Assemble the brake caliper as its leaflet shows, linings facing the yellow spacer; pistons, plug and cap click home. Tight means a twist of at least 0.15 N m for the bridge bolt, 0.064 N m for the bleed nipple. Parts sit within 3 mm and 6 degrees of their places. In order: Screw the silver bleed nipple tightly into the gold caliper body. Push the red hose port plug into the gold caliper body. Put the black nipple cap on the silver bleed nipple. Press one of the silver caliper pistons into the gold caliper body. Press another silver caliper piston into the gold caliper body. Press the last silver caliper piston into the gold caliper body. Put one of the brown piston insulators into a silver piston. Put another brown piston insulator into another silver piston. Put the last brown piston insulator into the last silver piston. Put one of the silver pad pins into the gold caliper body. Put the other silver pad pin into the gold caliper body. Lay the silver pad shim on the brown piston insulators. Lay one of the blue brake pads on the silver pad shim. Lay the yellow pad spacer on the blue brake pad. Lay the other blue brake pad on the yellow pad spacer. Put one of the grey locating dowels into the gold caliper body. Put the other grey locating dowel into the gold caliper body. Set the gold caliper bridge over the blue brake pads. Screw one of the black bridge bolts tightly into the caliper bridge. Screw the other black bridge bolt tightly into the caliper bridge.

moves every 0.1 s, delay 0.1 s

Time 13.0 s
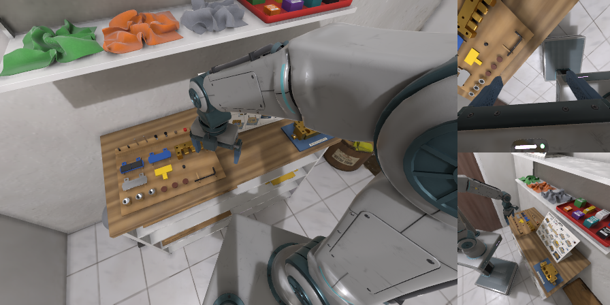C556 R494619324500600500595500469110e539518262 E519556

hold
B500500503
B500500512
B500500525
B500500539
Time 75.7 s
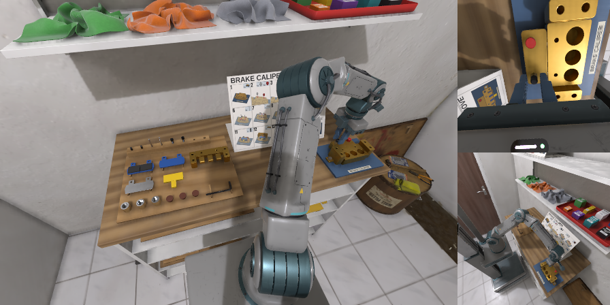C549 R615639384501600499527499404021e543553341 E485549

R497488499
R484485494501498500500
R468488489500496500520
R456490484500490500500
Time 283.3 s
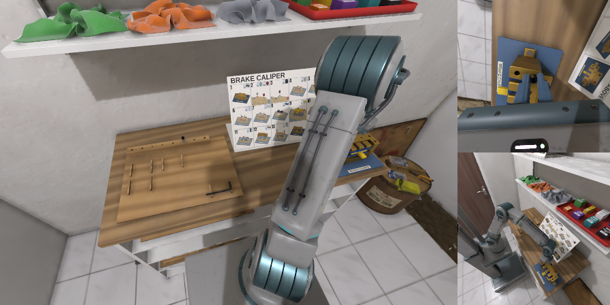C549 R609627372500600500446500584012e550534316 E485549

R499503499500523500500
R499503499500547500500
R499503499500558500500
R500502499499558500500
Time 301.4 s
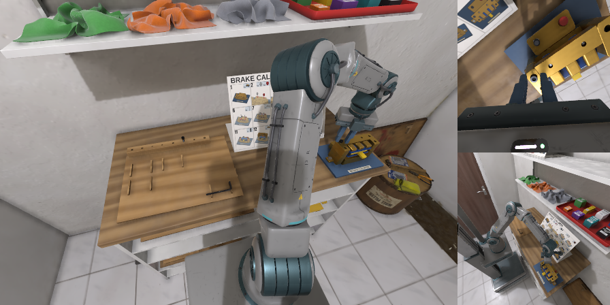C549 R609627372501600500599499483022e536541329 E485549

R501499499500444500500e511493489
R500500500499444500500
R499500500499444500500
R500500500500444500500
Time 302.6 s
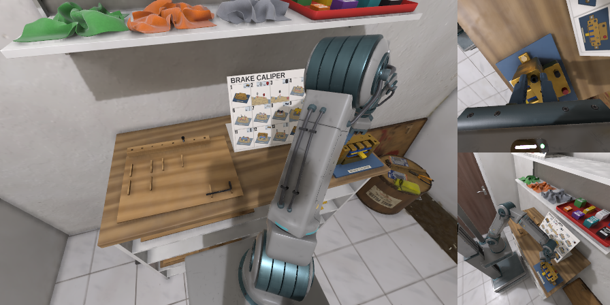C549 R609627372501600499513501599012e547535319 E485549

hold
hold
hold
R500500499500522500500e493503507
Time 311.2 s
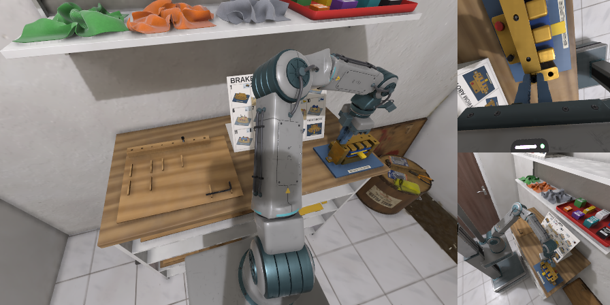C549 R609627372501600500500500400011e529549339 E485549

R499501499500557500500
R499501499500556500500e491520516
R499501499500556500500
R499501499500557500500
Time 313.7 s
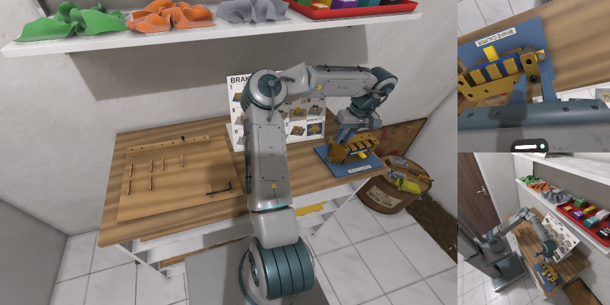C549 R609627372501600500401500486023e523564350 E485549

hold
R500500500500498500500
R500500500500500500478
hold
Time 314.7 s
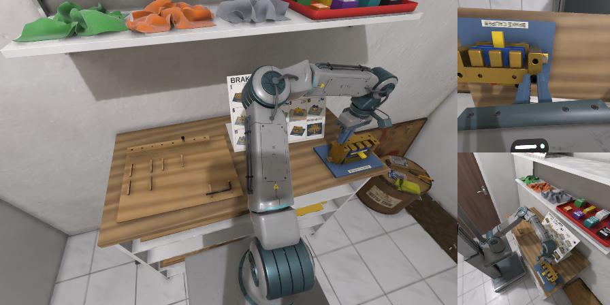C549 R609627372501600500408501461011e524562348 E485549

R500500500500552500500
R500500500500550500500
R500500500500496500500e500499499
R500500499
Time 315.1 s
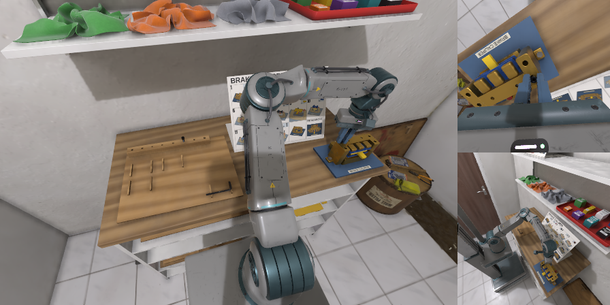C549 R609627372500600500403500523011e523568352 E485549

hold
hold
hold
R500500499500500500512
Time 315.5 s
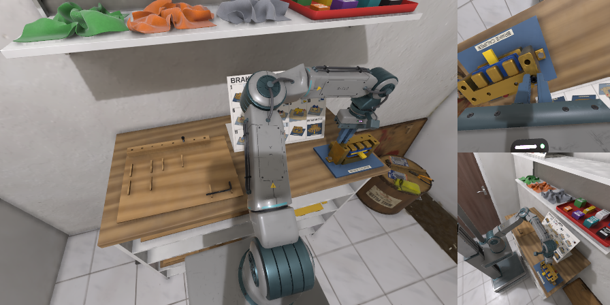C549 R609627372500600500400500503011e523566351 E485549

hold
hold
hold
R500496500
R498492500
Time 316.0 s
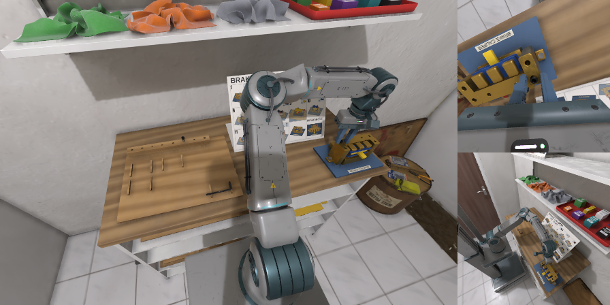C549 R609627372500600500400500503023e523566351 E485549

R491489500
R481488501500496500507
R469489501500482500500
R460491501500467500500e467482482
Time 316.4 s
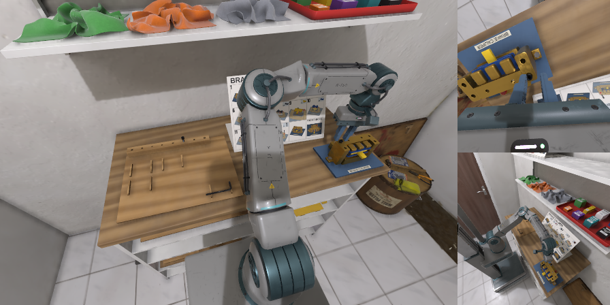C549 R605623372500600500400500501028e520563349 E485549

R455494501500458500500e465481478
R454496502499456500500e466480475
R454498502499456500500e470478472
R454499502500456500500e473478469
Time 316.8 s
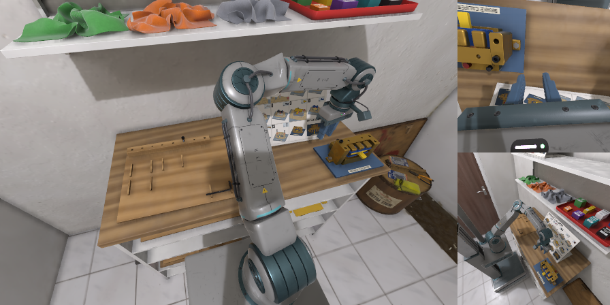C549 R588621372501600500414501450030e506555340 E485549

R454500502500455501500e476480468
R454501502500455501500
R455502502499456500500
R455502502500456500500
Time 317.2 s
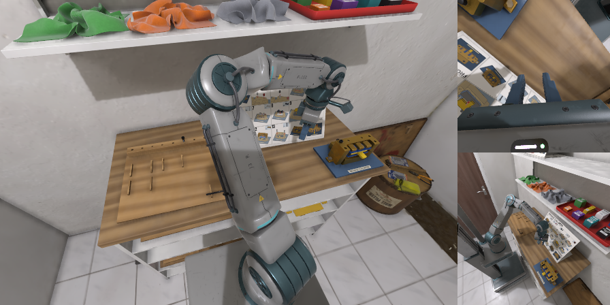C549 R569621373500600500461500408030e495547327 E485549

R454503502500456500500e489483469
R454503503500456500500e492485471
R454504503499456500500e496486473
R455504503499455500500e500487474
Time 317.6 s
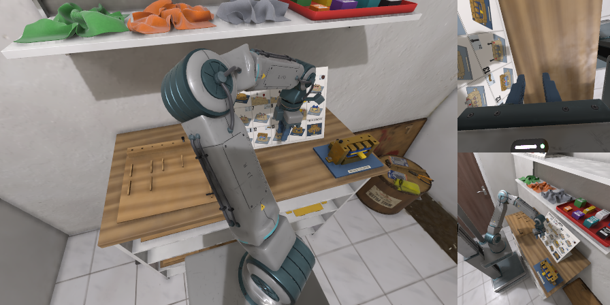C549 R548622375501600500531500405030e490538311 E485549

R455504503500456501500e501488477
R454504504500456501500
R455504504500456500500
R455505504500456500500
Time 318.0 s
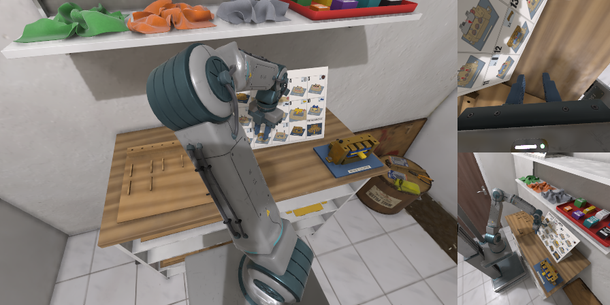C549 R531624376500600500577500436030e491535304 E485549

R455505504500456500500e502495490
R455505505500456500500e500498494
R455505505500456500500e500499497
R455505505500456501500e499500499
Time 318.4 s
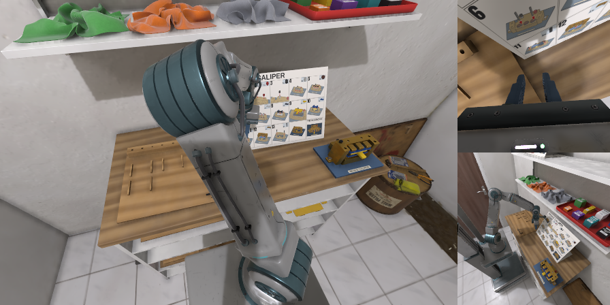C549 R512626378501600500600499495030e491532300 E485549

R455505506500456501500
R455505507500456500500
R455505507500456500500
R455505507500456500500
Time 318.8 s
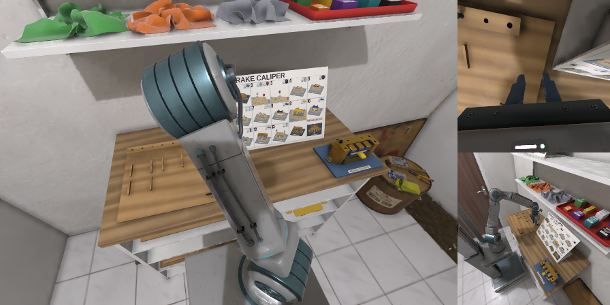C549 R491628381501600500579499562030e490534301 E485549

R455505507500456500500e491508508
R456505508500456500500e489510509
R456505509500459501500e489511511
R458505510500465501500e489512512
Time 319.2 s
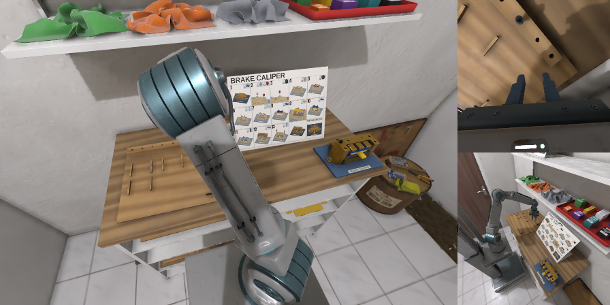C549 R475630384501600500534499594030e487536304 E485549

R463505510500479500500
R468505508500492500500
R476505506
R485505505
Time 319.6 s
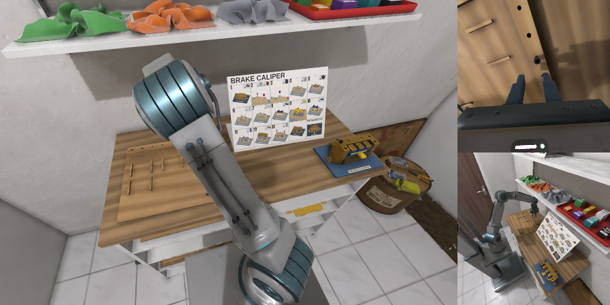C549 R459632387501600500501500600030e482542309 E485549

R492503503
hold
R500500500
hold
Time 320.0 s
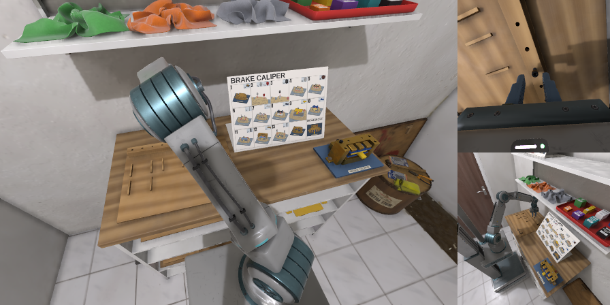C549 R455634389501600500501500600030e479544310 E485549

hold
hold
R500507501
R500514503
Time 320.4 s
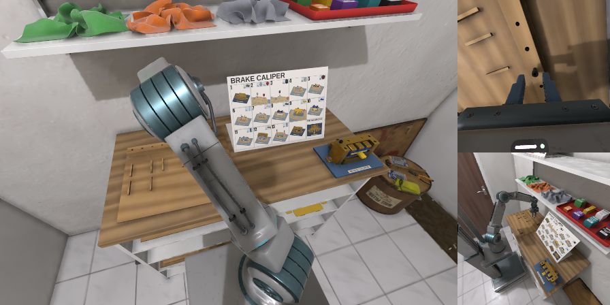C549 R455634389500600500501500600030e480544310 E485549

R500515502
R500511501
hold
hold
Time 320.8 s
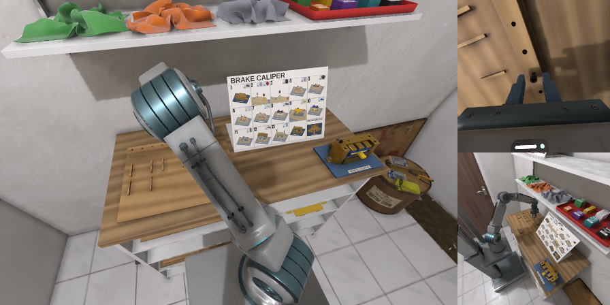C549 R455639390500600500501500600030e478546312 E485549

hold
R501500499501500501471
hold
R500500500500500500500
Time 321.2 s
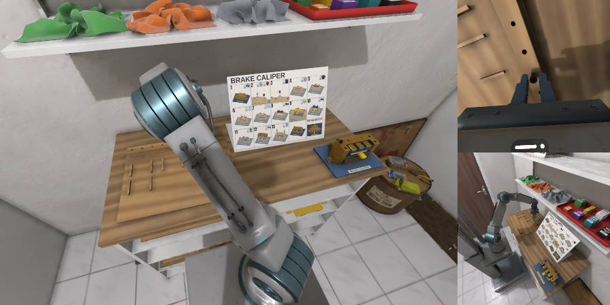C549 R455639389500600501501499600012e479546312 E485549

hold
R500500500
hold
hold
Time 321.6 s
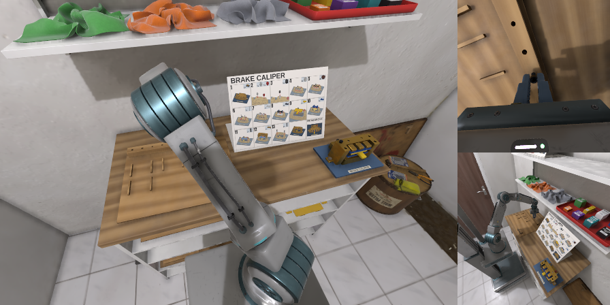C549 R455639389500600501501499600012e478546312 E485549

hold
R500495500
R500489500
R500484500
R503482499
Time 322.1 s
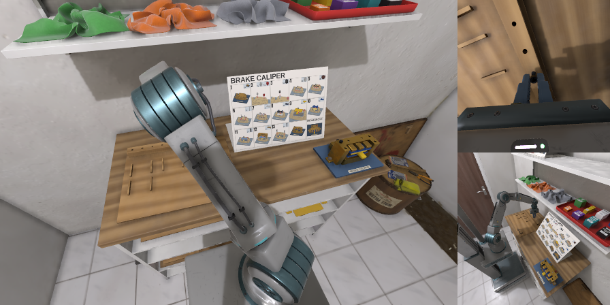C549 R455637389500600501501499600012e479545311 E485549

R517483494e509488490
R533486489500499500500
R546490485500497500500
R553491486500496500500
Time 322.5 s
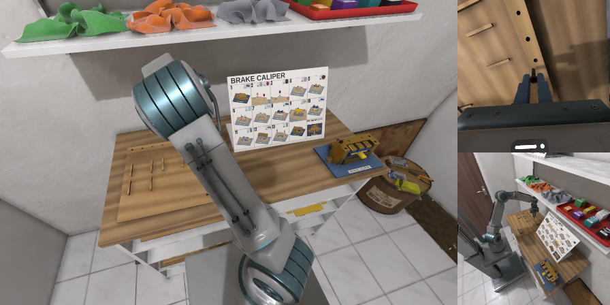C549 R462631387500600501501499600012e483540308 E485549

R555492487500496500500
R556492488499496499500
R556492490499496499500e526486490
R556491492500495500500e525488490
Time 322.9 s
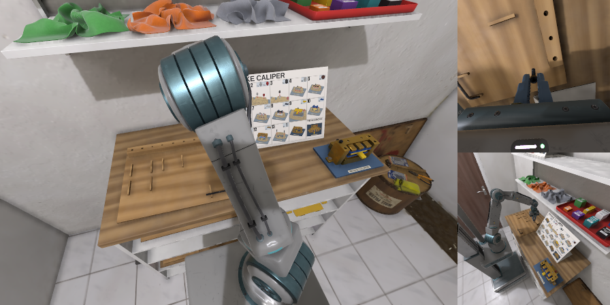C549 R484628381500600501495499600012e496531303 E485549

R556491493500495500500
R557491494500496499500
R557492495500496499500
R557492496500495500500
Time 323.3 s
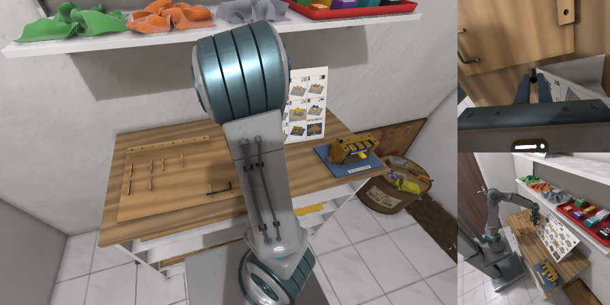C549 R507624378500600501489499599012e507527299 E485549

R556491497500495500500
R556491498500496499500
R556492498500496499500
R557492499500496500500e511501507
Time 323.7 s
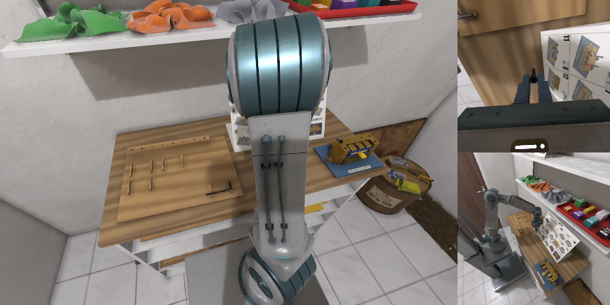C549 R530620377500600501482499598012e516524298 E485549

R557492500500496500500e509502510
R556492500500495500500
R557492501500495499500
R558493501500496499500
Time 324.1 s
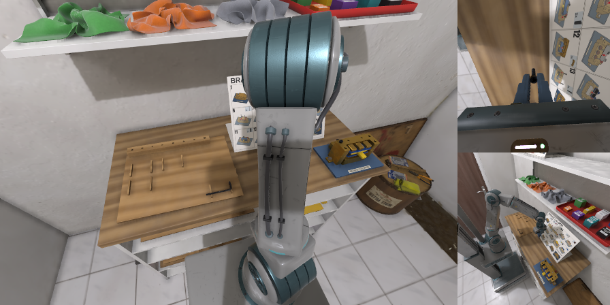C549 R554617376499600501476499597012e521525302 E485549

R557494502500496500500
R556494502500495500500
R557494502500495500500e517511525
R557495503500496499500
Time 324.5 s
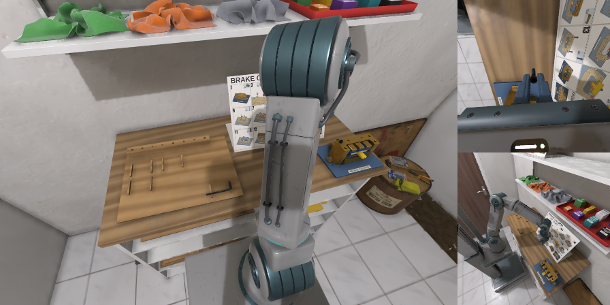C549 R577614377499600500469500595012e528528310 E485549

R557496504500496499500
R557497504500496500500
R557497504501496500500
R557499504501495500500
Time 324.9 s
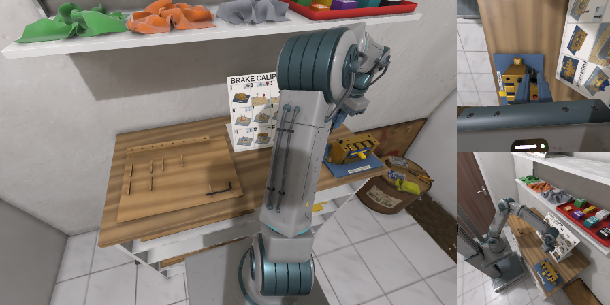C549 R601612378500600500463500593012e538534320 E485549

R557500504500495499500e545520512
R556502505500496499500e549521508
R553504504e549522504
R547507504501499500500e542524506
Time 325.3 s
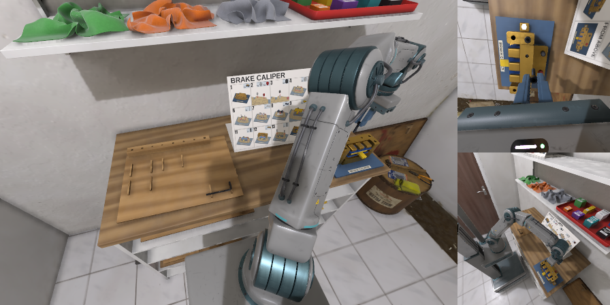C549 R627612380500600500457500590012e560545327 E485549

R535508503
R523509503
R510506502
R504502500
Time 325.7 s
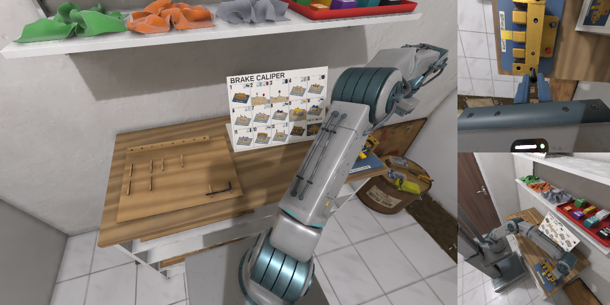C549 R640616381500600500457500590012e570552329 E485549

hold
hold
hold
R499501499
R499503497501500501500
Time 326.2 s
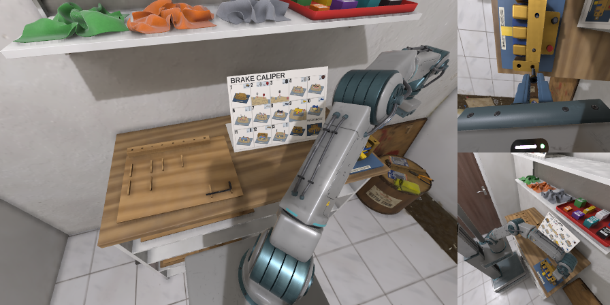C549 R641616381500600500457500590012e570552329 E485549

R500504497
R500505499
R500506500
R499506500
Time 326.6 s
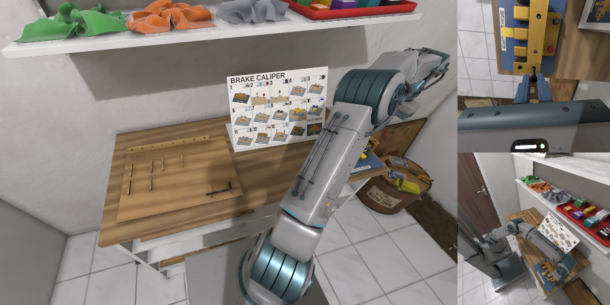C549 R641618380499600501457498590012e570552328 E485549

R500506500e502499497
R500505500e503498496
R501505500e502499497
R500506500e501500498
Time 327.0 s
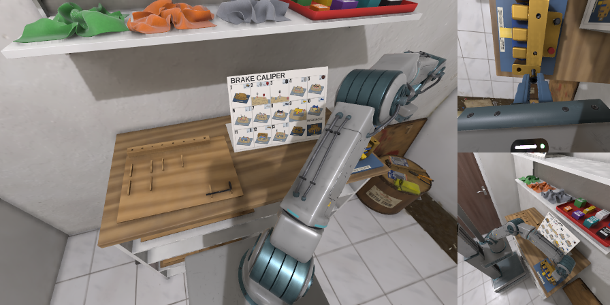C549 R641620380499600501457499590012e571552328 E485549

R499506500
R500506500
R500505500
R500506500
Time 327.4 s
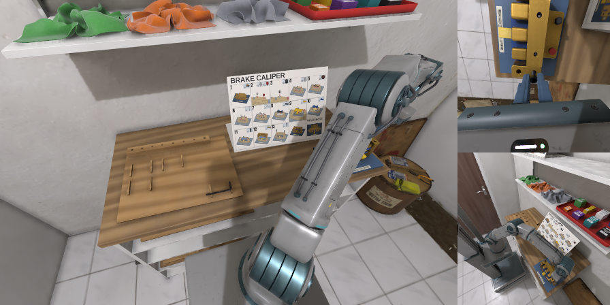C549 R641623380499600501457499590012e571552328 E485549

R500506500e502499497
R500506500e503499496
R500505500
R500506500
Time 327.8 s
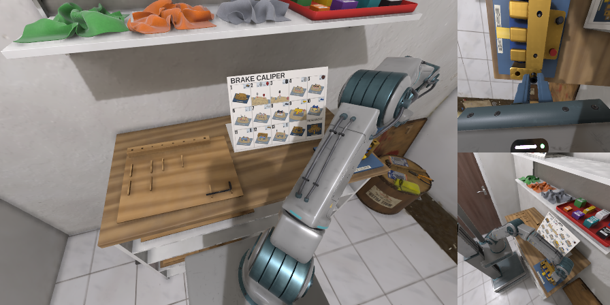C549 R641625380499600501457499590012e572552327 E485549

R499505500
hold
hold
R500501499500523500500
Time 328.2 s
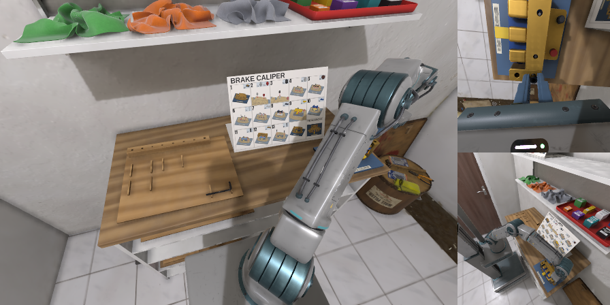C549 R641627380500600502457498590012e572552327 E485549

R500502499500546501500
R500502499499558501500
R500502499499559502500
R500502499499559502500
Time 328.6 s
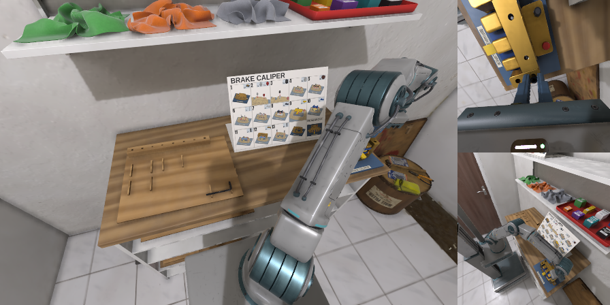C549 R641627380500600502506498600012e571553329 E485549

R500502499499558501500
R500502499499558501500
R500502499499559502500e491508512
R500502499499559502500
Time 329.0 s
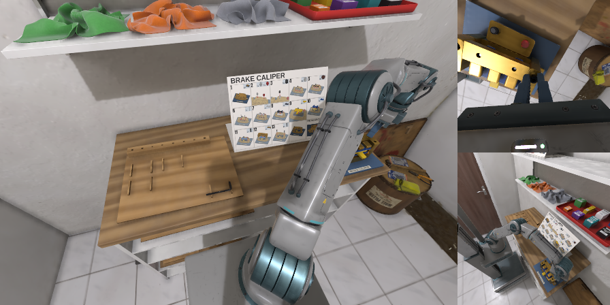C549 R641627380500600502584499554012e567555333 E485549

R500502499499559502500
R500502499499559501500
R500502499499559502500
R500502499499558502500e494511512
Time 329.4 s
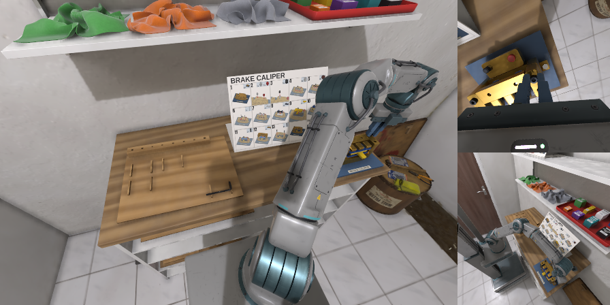C549 R641627381500600502597500474012e564557337 E485549

R500502499499558502500
R500502499499559502500
R500502499499559502500
R500502499499559502500
